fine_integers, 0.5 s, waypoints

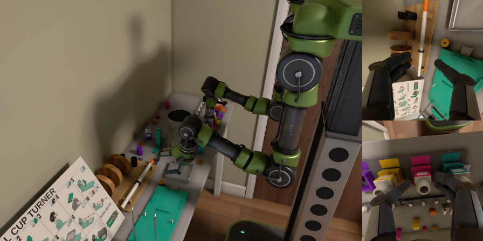R 429 -318 861, 1 6 -100, 1 100 6, 47, tips 0 -33 145, 12 32 147, -12 32 147. L 506 202 928, 71 0 -71, -71 0 -71, 47, tips 0 33 145, 12 -31 147, -12 -31 147. Base. Camera 157 1104 1751, 25 -81 -53, -95 -30 2
42942,-31784,86141,84,31317,931,4745,0,-3264,14511,1151,3205,14660,-1151,3178,14692,50644,20198,92848,-17596,17583,-7312,4723,0,3285,14533,1152,-3148,14656,-1152,-3148,14656,0,0,0

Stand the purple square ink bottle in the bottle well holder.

47537,-28979,91623,-1249,31410,607,4710,0,-3189,14506,1152,3217,14653,-1151,3190,14685,50657,20200,92842,-17600,17591,-7297,4737,0,3312,14537,1151,-3208,14621,-1151,-3208,14621,0,0,0
